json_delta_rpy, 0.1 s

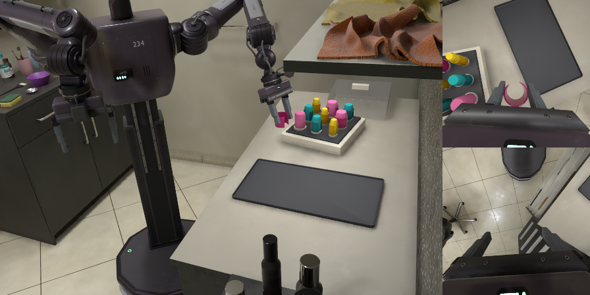R 539 -133 328, 0 0 -100, 0 100 0, 110. L 293 467 162, 36 15 -92, 39 -92 0, 47. Base. Camera 1476 4 780, -85 17 -49, 24 97 -9

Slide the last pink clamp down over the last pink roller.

{"left": {"position": {"x": -11.1, "y": 11.6, "z": 0.5}, "rotation": {"roll": 0.1, "pitch": 0.2, "yaw": 3.9}, "grip": 0.39}}
